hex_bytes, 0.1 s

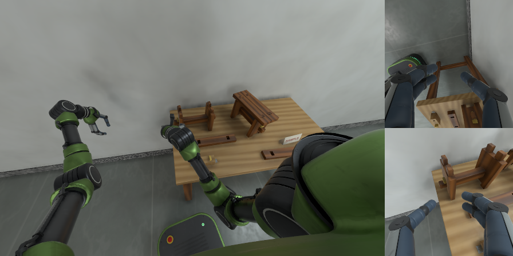R -93 583 482, 7 63 78, 100 -2 -8, 48, tips 0 -33 146, 12 32 147, -12 32 147. L -522 639 511, 16 99 2, 14 -4 99, 44, tips 0 31 146, 12 -29 147, -12 -31 147. Base. Camera 1578, 0 78 63, 100 0 0

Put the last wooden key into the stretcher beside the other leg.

8008008008008008009F1800800800800800800800800800800800800800800800A6F8008008008008008008008008008008BB7F9
